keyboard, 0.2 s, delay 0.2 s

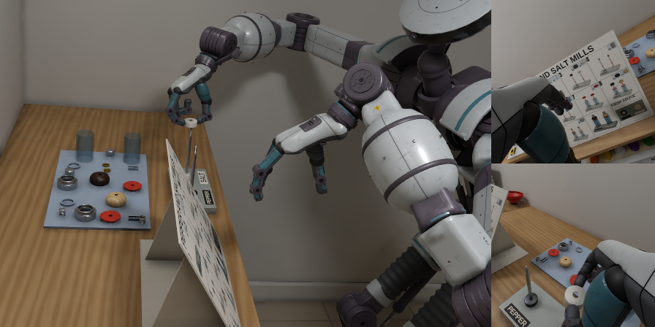R -68 633 1584, 19 93 -32, -87 0 -50, 17, tips 25 31 133, 25 84 136, 9 55 83. L 164 558 1125, 0 100 0, 95 0 31, 119, tips 22 14 152, 30 -130 154, 6 -130 154. Base. Camera 809, 6 42 91, 99 -13 0

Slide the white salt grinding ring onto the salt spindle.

R> d1 f5 x3
